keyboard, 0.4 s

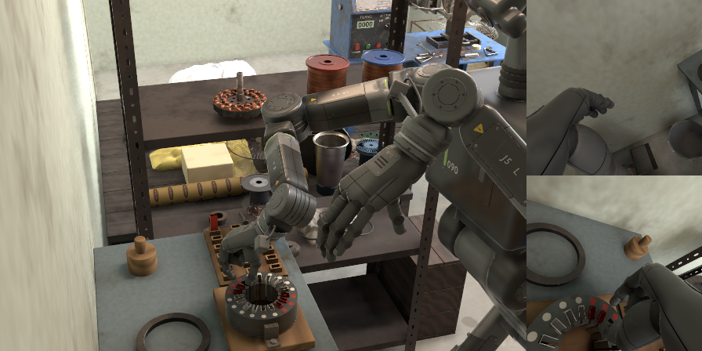R -51 873 1085, -1 100 1, -92 -2 40, 12, tips 15 27 124, 15 67 125, 6 43 71, -10 41 63, -22 40 56. L 136 532 751, 0 100 0, 94 0 34, 96, tips 15 12 123, 21 -106 124, 4 -106 125, -13 -107 122, -28 -104 102. Camera 964, 0 50 86, 100 0 0

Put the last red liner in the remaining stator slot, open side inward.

R> a23 r16 w86 q12 middle 0 0 1 ring 0 0 1 little 0 -1 1
